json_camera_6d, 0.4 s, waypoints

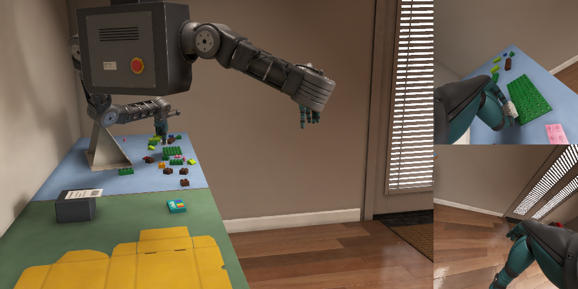R 354 -85 1647, 3 97 23, 46 -22 86, 96, tips 15 -12 123, 21 106 124, 4 106 125, -13 107 122. L -271 -19 2146, 2 97 25, 23 23 -94, 15, tips 16 -26 124, 16 -67 125, 6 -45 63, -10 -42 56. Base. Camera 1334, -3 -97 -23
{"right": {"position": [0.354, -0.085, 1.647], "rotation": [-0.888, -0.082, 0.453, 0.459, -0.221, 0.860], "gripper": 0.096, "thumb": [0.015, -0.012, 0.123], "index": [0.021, 0.106, 0.124], "middle": [0.004, 0.106, 0.125], "ring": [-0.013, 0.107, 0.122]}, "left": {"position": [-0.271, -0.019, 2.146], "rotation": [0.972, -0.081, 0.221, 0.234, 0.233, -0.944], "gripper": 0.015, "thumb": [0.016, -0.026, 0.124], "index": [0.016, -0.067, 0.125], "middle": [0.006, -0.045, 0.063], "ring": [-0.010, -0.042, 0.056]}, "base": [0.000, 0.000, 0.000]}

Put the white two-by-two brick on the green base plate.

{"right": {"position": [0.354, -0.085, 1.647], "rotation": [-0.888, -0.082, 0.453, 0.460, -0.221, 0.860], "gripper": 0.096, "thumb": [0.015, -0.012, 0.123], "index": [0.021, 0.106, 0.124], "middle": [0.004, 0.106, 0.125], "ring": [-0.013, 0.107, 0.122]}, "left": {"position": [-0.257, 0.001, 2.150], "rotation": [0.988, -0.069, 0.139, 0.151, 0.241, -0.959], "gripper": 0.000, "thumb": [0.016, -0.040, 0.120], "index": [0.017, -0.055, 0.122], "middle": [0.006, -0.044, 0.063], "ring": [-0.010, -0.042, 0.057]}, "base": [0.000, 0.000, 0.000]}
